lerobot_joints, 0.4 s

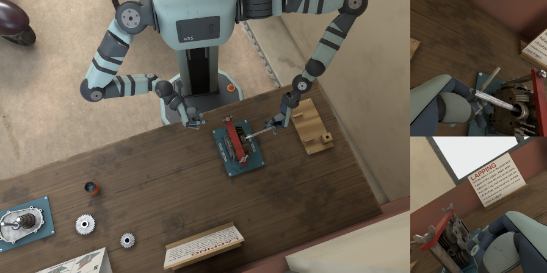R joints 50 44 57 131 -67 25 -69, 377 -14 101, 28 95 -17, 96 -29 -1, 0, tips 17 37 67, 15 40 104, 5 37 62, -8 34 55. L joints 135 75 12 127 5 3 16, 434 202 114, 18 -94 -28, -67 -32 67, 0, tips 12 -52 97, 18 -35 103, 4 -24 94, -9 -37 46. Torso joints 772. Base. Camera 834 -45 1335, -31 2 -95, 13 99 -2
{"right_j1.pos": 50.0, "right_j2.pos": 44.4, "right_j3.pos": 56.8, "right_j4.pos": 130.6, "right_j5.pos": -67.5, "right_j6.pos": 25.0, "right_j7.pos": -69.4, "right_grip.pos": 0, "right_thumb_x.pos": 17.4, "right_thumb_y.pos": 37.2, "right_thumb_z.pos": 67.3, "right_index_x.pos": 14.7, "right_index_y.pos": 40.1, "right_index_z.pos": 104.2, "right_middle_x.pos": 5.1, "right_middle_y.pos": 36.8, "right_middle_z.pos": 62.1, "right_ring_x.pos": -8.1, "right_ring_y.pos": 34.1, "right_ring_z.pos": 55.3, "left_j1.pos": 135.0, "left_j2.pos": 75.1, "left_j3.pos": 12.0, "left_j4.pos": 126.8, "left_j5.pos": 4.8, "left_j6.pos": 3.0, "left_j7.pos": 16.5, "left_grip.pos": 0, "left_thumb_x.pos": 12.5, "left_thumb_y.pos": -52.2, "left_thumb_z.pos": 97.1, "left_index_x.pos": 18.3, "left_index_y.pos": -35.4, "left_index_z.pos": 102.6, "left_middle_x.pos": 3.5, "left_middle_y.pos": -23.9, "left_middle_z.pos": 94.2, "left_ring_x.pos": -8.6, "left_ring_y.pos": -36.7, "left_ring_z.pos": 46.1, "t1.pos": 771.6, "forward.pos": 0.0, "left.pos": 0.0, "turn_left.pos": 0.0}

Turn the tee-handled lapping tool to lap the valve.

{"right_j1.pos": 50.0, "right_j2.pos": 44.2, "right_j3.pos": 56.9, "right_j4.pos": 130.6, "right_j5.pos": -67.4, "right_j6.pos": 25.3, "right_j7.pos": -69.5, "right_grip.pos": 0, "right_thumb_x.pos": 17.8, "right_thumb_y.pos": 37.0, "right_thumb_z.pos": 67.5, "right_index_x.pos": 14.9, "right_index_y.pos": 39.5, "right_index_z.pos": 104.0, "right_middle_x.pos": 5.2, "right_middle_y.pos": 36.8, "right_middle_z.pos": 62.0, "right_ring_x.pos": -8.1, "right_ring_y.pos": 34.1, "right_ring_z.pos": 55.2, "left_j1.pos": 134.2, "left_j2.pos": 57.7, "left_j3.pos": 21.2, "left_j4.pos": 113.3, "left_j5.pos": 22.8, "left_j6.pos": -31.7, "left_j7.pos": 72.9, "left_grip.pos": 0, "left_thumb_x.pos": 18.4, "left_thumb_y.pos": -71.2, "left_thumb_z.pos": 82.0, "left_index_x.pos": 14.1, "left_index_y.pos": -21.2, "left_index_z.pos": 94.0, "left_middle_x.pos": 3.3, "left_middle_y.pos": -23.4, "left_middle_z.pos": 93.8, "left_ring_x.pos": -8.5, "left_ring_y.pos": -36.3, "left_ring_z.pos": 46.7, "t1.pos": 771.4, "forward.pos": 0.0, "left.pos": 0.0, "turn_left.pos": 0.0}
